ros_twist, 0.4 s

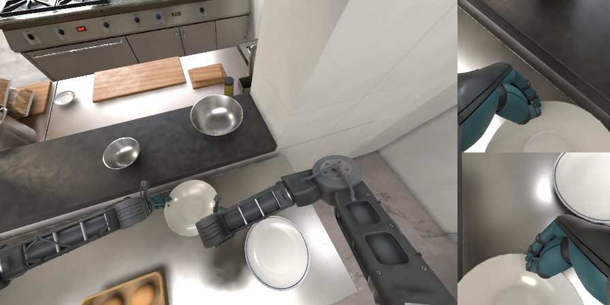R 320 49 97, 44 46 -77, -16 -81 -57, 0, tips 16 41 124, 23 54 125, 5 55 125, -13 50 121. L 360 255 102, 24 -59 -77, -16 -81 57, 0, tips 16 -45 123, 22 -58 125, 5 -57 125, -12 -53 121. Base. Head 0 63. Camera 223 0 813, 45 0 -89, 0 -100 0

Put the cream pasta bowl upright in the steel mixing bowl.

right_twist: {linear: {x: 0.051, y: -0.010, z: 0.119}, angular: {x: 0.00, y: -0.02, z: 0.01}}
right_gripper: {position: 0.000}
right_thumb: {thumb_x: 0.000, thumb_y: 0.000, thumb_z: 0.000}
right_index: {index_x: 0.000, index_y: 0.000, index_z: 0.000}
right_middle: {middle_x: 0.000, middle_y: 0.000, middle_z: 0.000}
right_ring: {ring_x: 0.000, ring_y: 0.000, ring_z: 0.000}
left_twist: {linear: {x: 0.046, y: -0.010, z: 0.118}, angular: {x: 0.00, y: -0.02, z: 0.03}}
left_gripper: {position: 0.000}
left_thumb: {thumb_x: 0.000, thumb_y: 0.000, thumb_z: 0.000}
left_index: {index_x: 0.000, index_y: 0.003, index_z: -0.002}
left_middle: {middle_x: 0.000, middle_y: 0.000, middle_z: 0.000}
left_ring: {ring_x: 0.000, ring_y: 0.000, ring_z: 0.000}
cmd_vel: {linear: {x: 0.000, y: 0.000}, angular: {z: 0.000}}
head: {pan: 0.00, tilt: 0.00}
